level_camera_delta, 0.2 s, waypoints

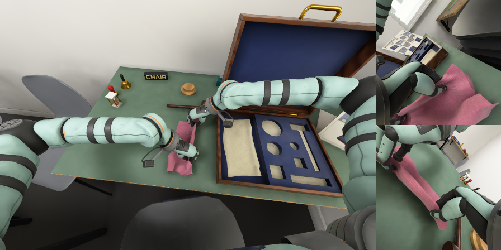R 46 451 278, 0 100 0, -99 0 10, 0, tips 15 33 105, 18 45 104, 4 43 103. L 17 459 138, 9 100 -1, -99 9 11, 0, tips 15 -33 104, 18 -45 105, 3 -43 103. Base. Head -7 44. Camera 488, 3 85 52, 100 -3 0

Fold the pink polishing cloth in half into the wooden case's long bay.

R488473502501500500500t500503499i500497499m500500500 L490471501t500498499i500504499m500501499 B500500500 E498498
